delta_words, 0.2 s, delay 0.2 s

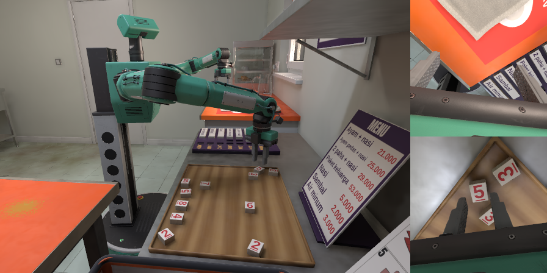R 203 363 797, 0 100 0, 68 0 -73, 34. L 109 170 1490, 0 100 -1, 58 0 -81, 110. Base. Camera 424, -1 32 95, 100 2 0

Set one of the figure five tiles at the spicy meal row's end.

R down 19 L right 0 B500500500
